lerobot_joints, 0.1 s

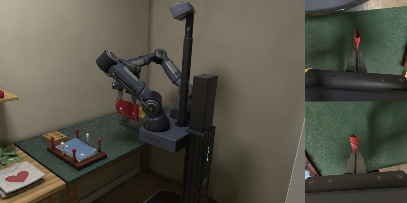R joints -18 51 34 79 -42 76 -107, 452 72 252, 0 0 -100, -19 -98 0, 2. L joints 32 34 81 125 -47 76 64, 296 99 254, 0 0 -100, 19 98 0, 2. Torso joints 572. Base. Camera -701 1198 680, 58 -77 -27, -79 -61 4
{"right_j1.pos": -18.0, "right_j2.pos": 51.2, "right_j3.pos": 34.3, "right_j4.pos": 79.4, "right_j5.pos": -41.6, "right_j6.pos": 76.4, "right_j7.pos": -106.8, "right_grip.pos": 2, "left_j1.pos": 32.1, "left_j2.pos": 33.6, "left_j3.pos": 81.3, "left_j4.pos": 125.4, "left_j5.pos": -46.8, "left_j6.pos": 76.0, "left_j7.pos": 64.4, "left_grip.pos": 2, "t1.pos": 571.8, "forward.pos": 0.0, "left.pos": 0.0, "turn_left.pos": 0.0}

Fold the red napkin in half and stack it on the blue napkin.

{"right_j1.pos": -21.8, "right_j2.pos": 55.8, "right_j3.pos": 35.1, "right_j4.pos": 72.5, "right_j5.pos": -42.7, "right_j6.pos": 79.5, "right_j7.pos": -112.5, "right_grip.pos": 3, "left_j1.pos": 37.0, "left_j2.pos": 31.2, "left_j3.pos": 83.4, "left_j4.pos": 125.8, "left_j5.pos": -45.4, "left_j6.pos": 75.7, "left_j7.pos": 67.5, "left_grip.pos": 0, "t1.pos": 572.0, "forward.pos": 0.0, "left.pos": 0.0, "turn_left.pos": 0.0}
